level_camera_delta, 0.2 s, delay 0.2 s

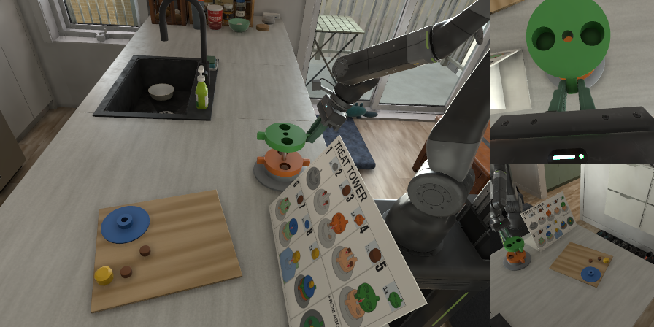R 230 540 774, -43 90 0, 0 0 100, 17. Base. Camera 697, 3 65 76, 100 -5 0

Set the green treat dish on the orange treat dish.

R509500503500500500483
